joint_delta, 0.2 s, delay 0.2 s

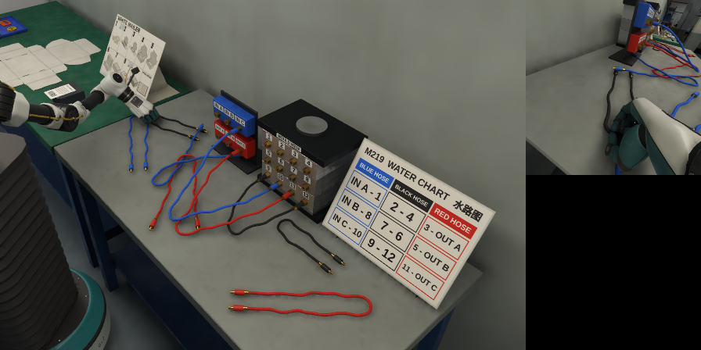R joints 47 1 38 -44 -83 131, 617 -373 851, 39 -20 -90, -46 -89 0, 0, tips 17 36 107, 19 54 109, 6 43 74, -10 41 66, -22 39 60. Torso joints 363. Base. Camera -1025 -1191 2010, 76 16 -64, 22 -98 1

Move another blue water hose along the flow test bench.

R497499584503442445500t503519487i504481486m500500497r500500497l501500497 B500500500
